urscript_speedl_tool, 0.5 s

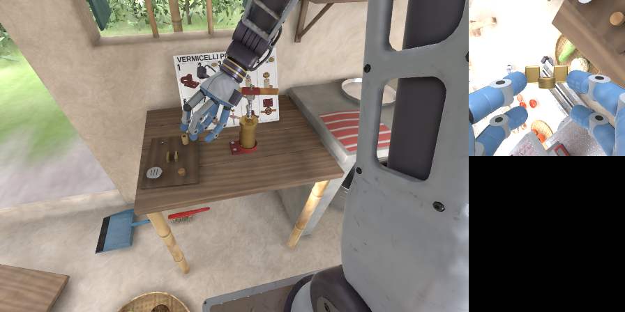R -92 323 396, -54 74 -40, 45 65 61, 34, tips 19 -25 147, 18 26 147, -18 30 147, -18 -27 147. Camera 568, 0 72 70, 100 0 0

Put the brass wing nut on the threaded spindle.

speedl(in_tool([0.027, -0.043, -0.229, 0.41, 1.01, -1.03]), a=5)
rq_move(216)
set_thumb([0.000, 0.000, 0.000])
set_index([0.000, 0.000, 0.000])
set_middle([0.000, 0.000, 0.000])
set_ring([0.000, 0.000, 0.000])
